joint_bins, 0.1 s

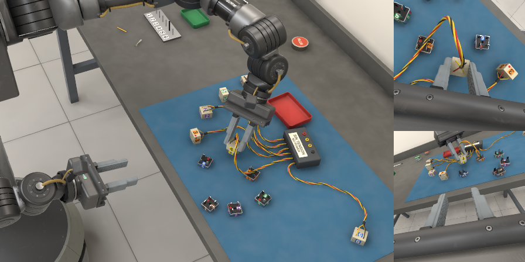R joints 69 -8 -86 81 -19 -1 -108, 444 326 83, -5 96 -26, 100 3 -7, 43. L joints 127 80 -136 74 -69 39 -151, 446 608 44, 25 -48 -84, -87 -50 3, 28. Torso joints 653. Camera 1160 91 1061, -58 33 -75, 46 89 4

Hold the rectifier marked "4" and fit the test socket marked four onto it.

128 128 128 128 128 128 128 99 122 129 134 128 129 127 126 0 128
